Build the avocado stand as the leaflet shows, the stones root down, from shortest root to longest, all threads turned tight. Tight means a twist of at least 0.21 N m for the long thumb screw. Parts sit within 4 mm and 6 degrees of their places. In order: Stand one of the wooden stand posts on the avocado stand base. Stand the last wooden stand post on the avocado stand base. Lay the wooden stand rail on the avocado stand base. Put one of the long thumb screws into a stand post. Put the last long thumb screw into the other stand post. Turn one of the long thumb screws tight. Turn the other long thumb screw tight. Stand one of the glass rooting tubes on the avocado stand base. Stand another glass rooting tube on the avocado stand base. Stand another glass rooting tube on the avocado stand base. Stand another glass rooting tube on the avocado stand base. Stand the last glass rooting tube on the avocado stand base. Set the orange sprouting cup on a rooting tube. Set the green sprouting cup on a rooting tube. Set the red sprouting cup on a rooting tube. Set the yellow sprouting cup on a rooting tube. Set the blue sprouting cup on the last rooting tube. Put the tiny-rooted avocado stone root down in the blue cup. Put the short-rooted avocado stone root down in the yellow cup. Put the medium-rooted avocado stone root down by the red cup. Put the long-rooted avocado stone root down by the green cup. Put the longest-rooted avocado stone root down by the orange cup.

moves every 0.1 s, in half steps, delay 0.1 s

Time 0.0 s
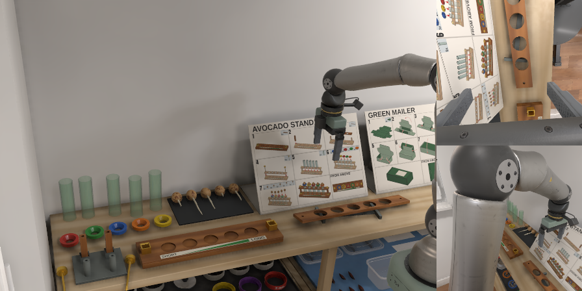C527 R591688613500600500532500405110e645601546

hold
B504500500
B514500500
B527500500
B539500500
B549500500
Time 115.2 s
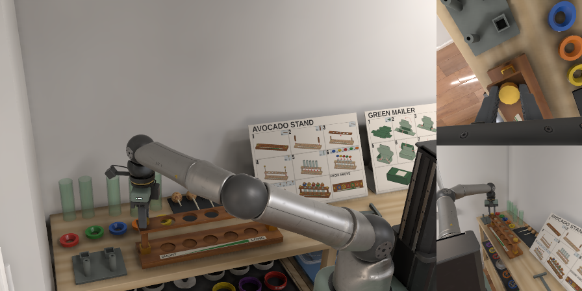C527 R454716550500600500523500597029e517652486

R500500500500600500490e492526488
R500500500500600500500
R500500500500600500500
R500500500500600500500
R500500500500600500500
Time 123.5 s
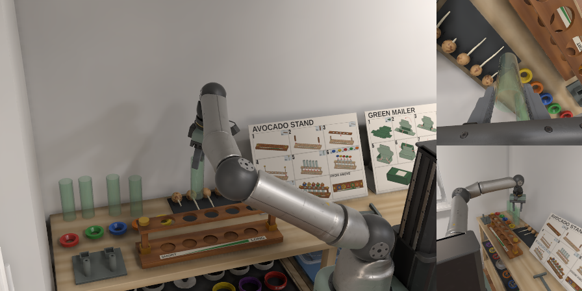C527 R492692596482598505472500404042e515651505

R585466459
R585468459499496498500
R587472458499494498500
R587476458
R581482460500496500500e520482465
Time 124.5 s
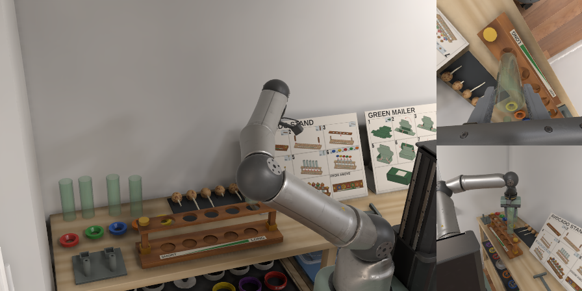C527 R532684576482598503481500402042e525640486

hold
hold
hold
R501504502
R501508502
R500512500
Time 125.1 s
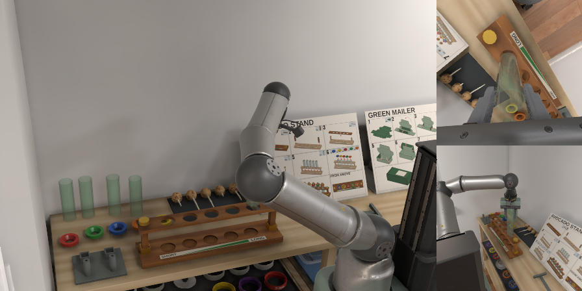C527 R532685576483598503481500402042e525640486

R500518500
R500526500
R502536499
R502546499
R500552500e486522503
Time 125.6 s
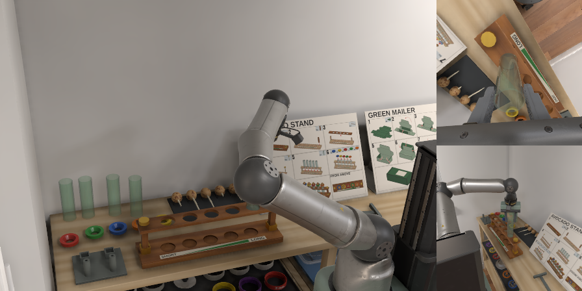C527 R532692576483598503480500402042e523642486

R500554500
R500554500
R501550502
R501544502
R500534500
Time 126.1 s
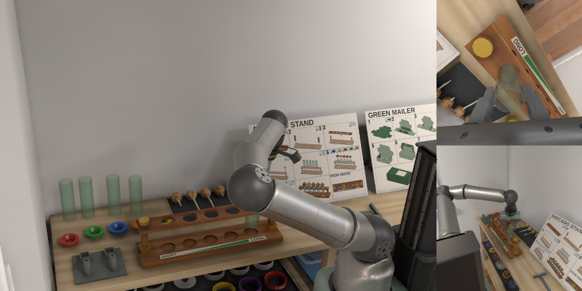C527 R532707576483598503480500402042e520647487

R500524500
R500514500
R500508500
hold
hold
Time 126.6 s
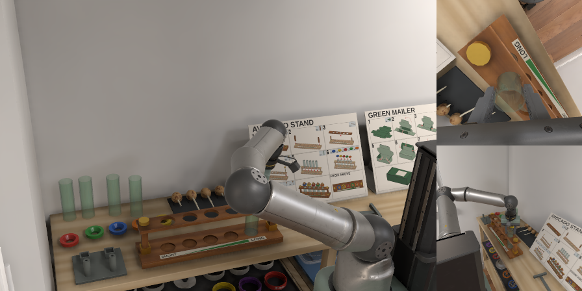C527 R532712576483598503481500402042e519648487

R500502500500500500510
hold
hold
hold
R500498500
R500490500e497504499
